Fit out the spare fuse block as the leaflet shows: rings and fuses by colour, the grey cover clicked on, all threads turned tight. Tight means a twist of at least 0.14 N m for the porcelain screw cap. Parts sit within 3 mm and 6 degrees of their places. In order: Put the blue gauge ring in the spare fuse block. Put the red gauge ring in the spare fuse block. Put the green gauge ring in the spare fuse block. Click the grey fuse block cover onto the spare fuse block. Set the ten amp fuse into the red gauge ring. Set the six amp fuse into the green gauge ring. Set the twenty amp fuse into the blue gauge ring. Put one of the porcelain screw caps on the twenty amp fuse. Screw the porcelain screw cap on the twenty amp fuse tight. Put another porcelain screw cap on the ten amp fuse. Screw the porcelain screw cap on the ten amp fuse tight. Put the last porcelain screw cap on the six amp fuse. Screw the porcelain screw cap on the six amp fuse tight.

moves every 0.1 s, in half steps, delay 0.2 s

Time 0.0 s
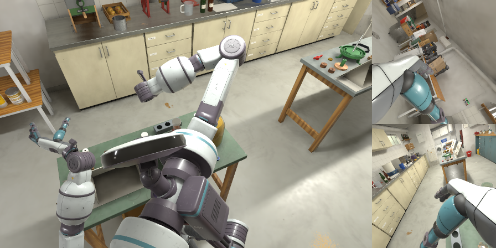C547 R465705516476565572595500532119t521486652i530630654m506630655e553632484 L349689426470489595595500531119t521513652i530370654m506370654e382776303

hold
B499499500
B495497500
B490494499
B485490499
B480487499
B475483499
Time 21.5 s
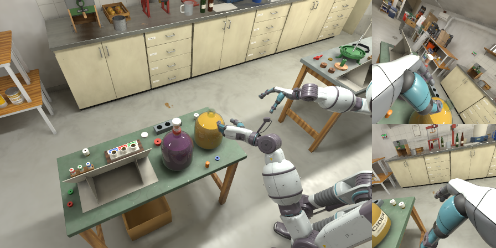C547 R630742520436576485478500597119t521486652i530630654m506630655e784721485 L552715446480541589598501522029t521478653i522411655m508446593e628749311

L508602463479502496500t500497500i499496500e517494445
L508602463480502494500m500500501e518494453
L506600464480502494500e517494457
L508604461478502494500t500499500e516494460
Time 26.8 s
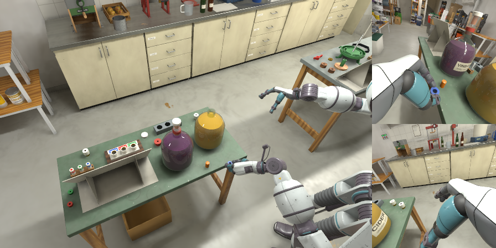C547 R630742521436576485477500597119t521486652i530630654m506630655e784721485 L566766422470570564591500542010t521463653i523421654m509445581e643750295

L538452422500512500500e500444396
L535460435500512500500
L520476461
hold
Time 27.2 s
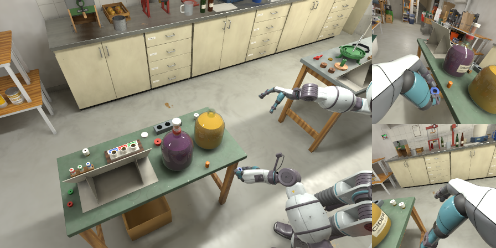C547 R630742520436576485478500597119t521486652i530630654m506630655e784721484 L576755405477570567594499533010t522463653i523421654m509444579e644738268

hold
Lt501495499i501505499
Lt500497500i500503500m500500501
Lm500501503
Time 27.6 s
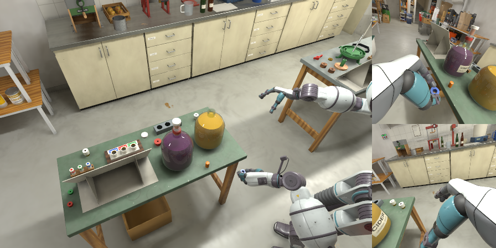C547 R630742521436576486478500597119t521486652i530630654m506630655e784721484 L576754403478570568595499532010t522463653i523421654m509444579e644736265

hold
Lm500501503 B500499501
B500497502
B499495504
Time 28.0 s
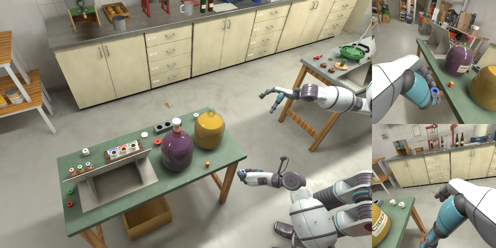C547 R630742520436576486478500597119t521486652i530630654m506630655e784721485 L576754403478570568595499532010t521463653i523420655m509445581e644736266

B499493505
B499491506
B499490508
B498489509
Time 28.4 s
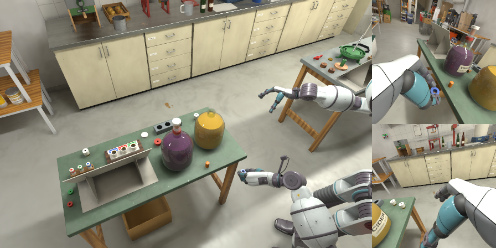C547 R630742522437576485476500597119t521486652i530630654m506630655e784721487 L577754404477570567594499533010t521463653i523420655m509446583e646736266

B498487510
B498485511
B498483513
B498482514
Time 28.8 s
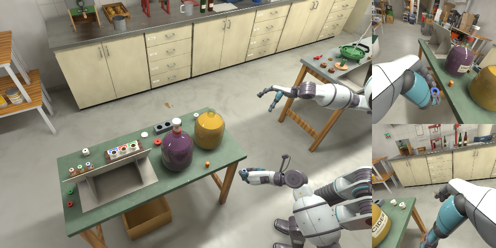C547 R629742524437576483474500597119t521486652i530630654m506630655e783721493 L579754405475570567594499535010t521463653i523420655m509446583e651736269

B498481515
B497479516
B497477517
B497476518
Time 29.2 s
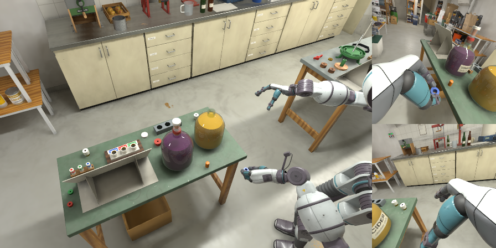C547 R626742528438576481470500595119t521486652i530630654m506630655e782721502 L582754406473570566592499539010t521463653i523420655m509446583e659736274

B497475519
B497473521
B497472522
B496471523
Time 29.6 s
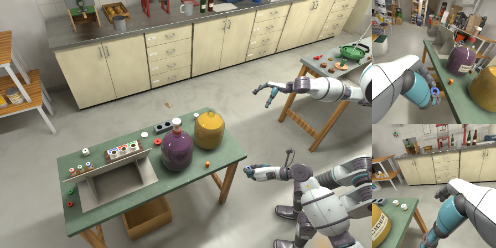C547 R623742533439576477464500593119t521486652i530630654m506630655e780721519 L586754409469570564590499544010t521463653i523420655m509446583e672736282

B496469523
B496468524
B496467525
B496466526
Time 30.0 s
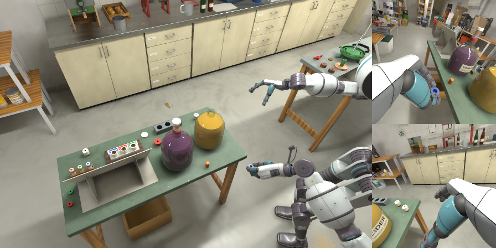C547 R619742538441576473458500591119t521486652i530630654m506630655e776721535 L590754413465570562586499550010t521463653i523420655m509446583e685736292

L500500500 B496465527
B496464528
B496463529
B496462529
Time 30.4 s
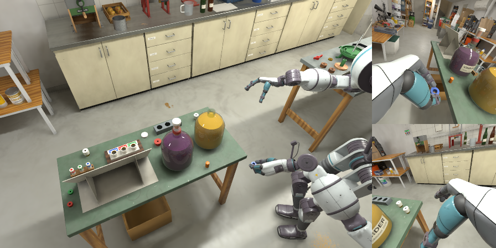C547 R614742544443576469452500588119t521486652i530630654m506630655e773721548 L594754416461570559583499556010t521463653i523420655m509446583e695736300

B495461530
B495460530
B495459531
B496459531
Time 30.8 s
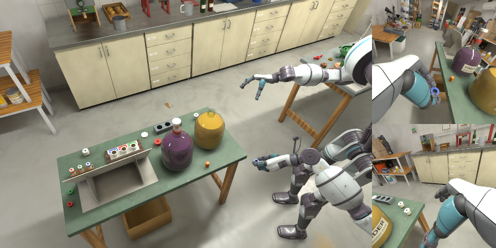C547 R608742550446576464445500583119t521486652i530630654m506630655e766721567 L599754421456570556578499563010t521463653i523420655m509446583e709736314

B496459532
B495458532
B495457533
B495457533
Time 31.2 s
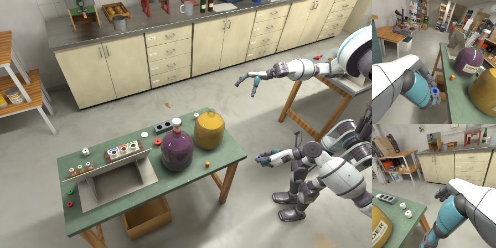C547 R601742556449576460438500578119t521486652i530630654m506630655e756721587 L603754427451570551572499570010t521463653i523420655m509446583e722736330

B495457533
B495456533
B495456533
B496456534
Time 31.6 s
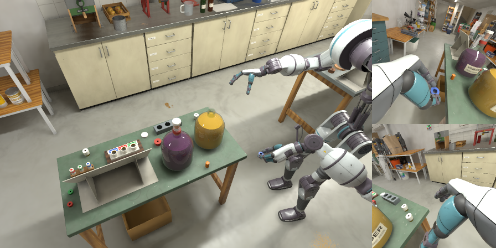C547 R592742562453576454430500571119t521486652i530630654m506630655e742721612 L608754434446570546564499577010t521463653i523420655m509446583e738736352

Lt502497499m500500501 B496456534
B495456534
B495456533
B495457533
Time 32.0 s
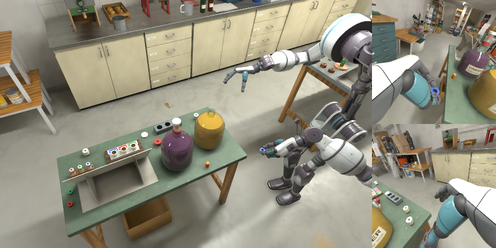C547 R583742567458576450423500564119t521486652i530630654m506630655e727721631 L611754441441570540556499583010t522463653i523420655m509446583e749736372

B495457533
B495457533
B495457533
B495457533
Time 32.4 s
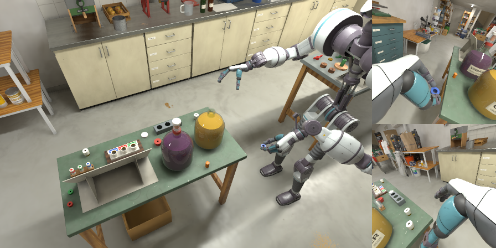C547 R575742570462576447418500557119t521486652i530630654m506630655e715721644 L614754447438570535549499587010t523463653i523420655m509446584e755736387

Lt499497499 B495458532
B496458532
Lt500496499i501505498 B496459531
B496460531
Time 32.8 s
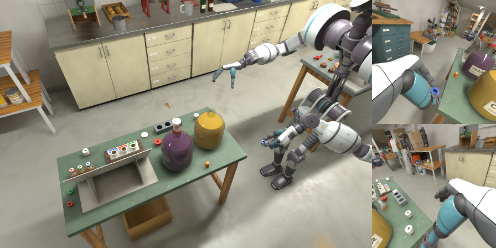C547 R566742573468576443413500550119t521486652i530630654m506630655e699721660 L616754454435570530541499591010t522463653i523420655m509446584e763736408

B495461530
B495461530
B495462529
B496463528
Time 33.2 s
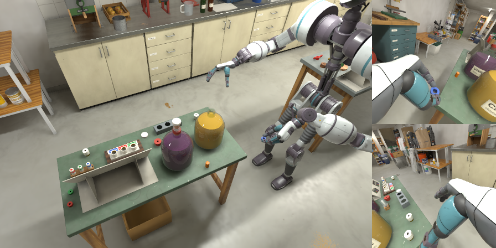C547 R556742575473576441409500541119t521486652i530630654m506630655e677721676 L617754462433570523532499595010t522463653i523421654m509446584e768736433

B496464527
B496465527
B496466526
B496467526
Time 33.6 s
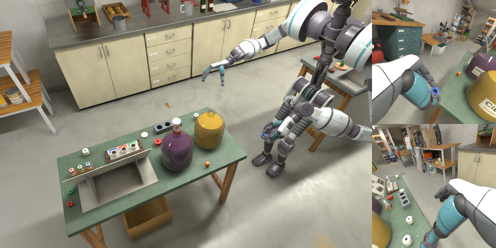C547 R548742577478576439406500533119t521486652i530630654m506630655e661721687 L618754468431570518524499597010t522463653i523421654m509446584e771736452

B496468524
B496469523
B497471522
B497472522
